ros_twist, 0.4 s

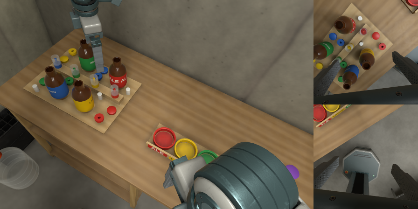R 442 -4 390, 0 0 -100, 0 -100 0, 128. L 386 554 319, 0 4 -100, 3 -100 -4, 128. Base. Camera 334 -6 848, 28 48 -83, 92 -37 10

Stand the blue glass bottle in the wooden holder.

right_twist: {linear: {x: 0.000, y: 0.000, z: 0.000}, angular: {x: 0.00, y: 0.00, z: 0.00}}
right_gripper: {position: 0.128}
left_twist: {linear: {x: -0.058, y: 0.076, z: 0.036}, angular: {x: 0.11, y: 0.01, z: 0.14}}
left_gripper: {position: 0.128}
cmd_vel: {linear: {x: 0.000, y: 0.000}, angular: {z: 0.000}}
